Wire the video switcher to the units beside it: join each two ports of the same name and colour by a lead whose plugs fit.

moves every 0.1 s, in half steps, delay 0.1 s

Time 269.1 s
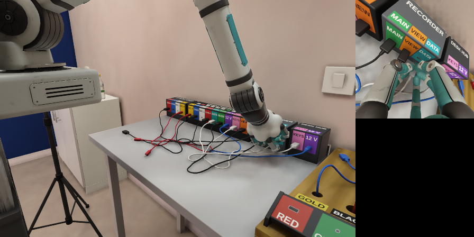C517 R578572419556568548545523414016t500486645i512496644m508511644r492518646l482490646e494440385

Rt500505498i494502497m497495497r503489496l508507495
hold
Rt500502499i496501498r501491496l506507496
Rt500498501i502499501m502502501r497496499l500506500
hold
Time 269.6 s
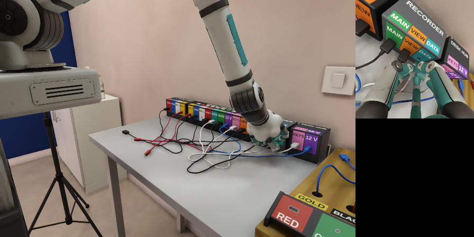C517 R578572419556568548545523414012t500489644i510497644m506510643r494517645l484489645e494440385

hold
Rt500501499i498501499m499498499r499492497l504506497
Rt500504498i494502497m497495497r502489495l508507495
Rt500504498
R502496504502502501500
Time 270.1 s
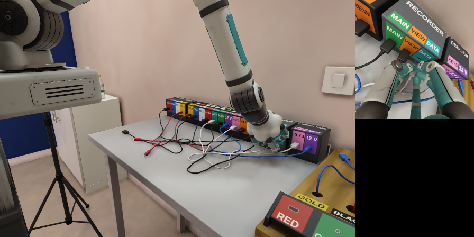C517 R578572419556568548545523414011t500489644i510497643m506509643r494517645l485489645e494440385

R505492510502506504500t500498501i502499501m502501502r497495500l499506500
R507492511m502501501
R506494509m502501501
R504498505t500502499i497501498m499497498r501491497l505507497
R502498504t500505498i493502497m496494497r503489495l509508495
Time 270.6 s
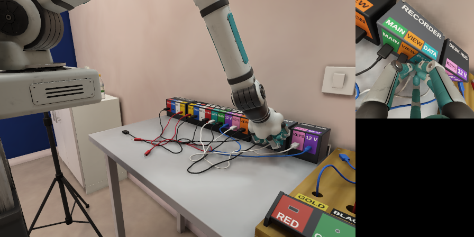C517 R580572421556568547543525413015t500487645i512496644m508511644r492518646l482490646e494440387

R502498504i493502497
R504498505r502489495
hold
R504498505l507507496
hold
Rt500498501i501499501m502501501r498494499l501505499
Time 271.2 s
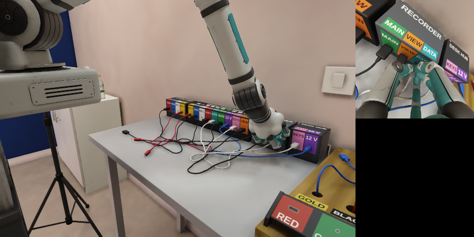C517 R580572421555569547543525413010t500489644i509497644m505509643r494517645l484490645e494441387

hold
R503500502m502501501r498494499
R503504499t500504498i495502497m498496498r502489496l508507497
Rt500509496i489504493m494491494r506484492l514509493
R504498505t500510494i487504491m493489492r508482490l517510490
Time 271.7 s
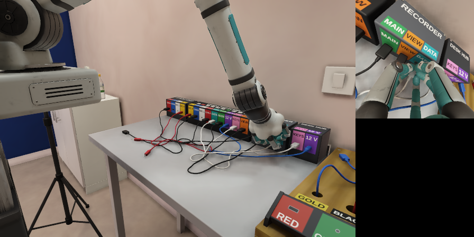C517 R581573421555569547543525413010t500490644i509497644m505509644r493517646l484490646e495441387

R503492507t500508495i489503492r506484491l515510491
R502488508t500506496i490502494m496491494r505485492l512510492
Rt500505497i491502495m496492495r504486493l511510494
R505496508
R506500509
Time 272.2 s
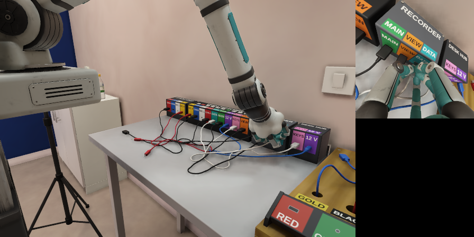C517 R581571421555569547542525413008t500491644i509498643m504509643r494516645l486489645e494440387

R506502509l510510494
Ri492502495m497492495
Rt500504498m497493496
R508498510r503487494
Rl509510495
R506498509i492501496
